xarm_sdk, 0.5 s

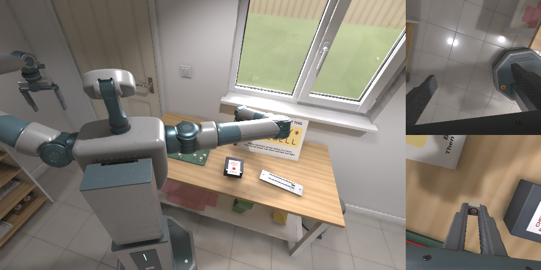R 408 -612 124, 0 0 -100, -98 21 0, 18. L 475 439 457, 0 0 -100, 0 -100 0, 128. Base. Camera -543 -174 1112, 72 -16 -67, -18 -98 4
right.set_servo_cartesian([407.7, -612.1, 124.1, -179.8, 0.1, -102.3])
right.set_gripper_position(118)
left.set_servo_cartesian([475.0, 439.3, 456.5, 179.9, 0.1, 0.1])
left.set_gripper_position(850)
base.move(0.0, 0.0, 0.0)

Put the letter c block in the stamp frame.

right.set_servo_cartesian([305.0, -705.2, 124.2, -179.9, -0.3, -111.4])
right.set_gripper_position(0)
left.set_servo_cartesian([474.8, 439.3, 456.6, 180.0, 0.0, 0.0])
base.move(0.0, -0.1, 0.0)
